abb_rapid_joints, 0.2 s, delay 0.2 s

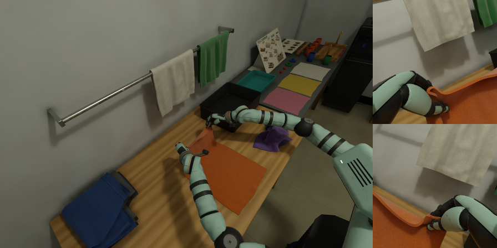R joints 108 46 -67 53 88 -37 49, 851 -103 914, 33 48 -81, 92 1 38, 0, tips 12 39 105, 19 46 106, 5 49 107. L joints 107 45 -64 54 84 -39 52, 849 102 915, 33 -47 -82, -93 0 -38, 0, tips 17 -25 106, 17 -36 95, 4 -33 90. Torso joints 72. Base. Camera 387 491 1644, 54 -50 -68, -73 -68 -9
T_ROB_R: MoveAbsJ [108.0,45.7,-67.3,52.7,88.3,-36.8,48.7], vmax, fine, tool0;
T_ROB_R: g_MoveTo 0.0;
T_ROB_R: Set_thumb [12.1,39.0,104.7];
T_ROB_R: Set_index [19.4,46.2,106.0];
T_ROB_R: Set_middle [5.0,49.4,107.4];
T_ROB_L: MoveAbsJ [106.8,45.5,-64.0,54.0,84.2,-39.2,52.0], vmax, fine, tool0;
T_ROB_L: g_MoveTo 0.0;
T_ROB_L: Set_thumb [17.0,-25.1,106.3];
T_ROB_L: Set_index [17.0,-36.2,94.9];
T_ROB_L: Set_middle [4.2,-33.4,90.2];
Set_torso [71.8];
Set_base [0.0,0.0,0.0];

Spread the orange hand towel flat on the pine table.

T_ROB_R: MoveAbsJ [102.1,54.4,-70.9,73.8,61.8,-32.4,75.9], vmax, fine, tool0;
T_ROB_R: Set_thumb [17.8,72.2,86.5];
T_ROB_R: Set_index [15.4,24.0,94.4];
T_ROB_R: Set_middle [4.1,34.0,99.7];
T_ROB_L: MoveAbsJ [99.0,53.7,-65.1,74.9,59.8,-36.2,76.0], vmax, fine, tool0;
T_ROB_L: Set_thumb [17.0,-35.7,104.0];
T_ROB_L: Set_index [16.6,-29.9,90.9];
T_ROB_L: Set_middle [4.2,-31.3,88.3];
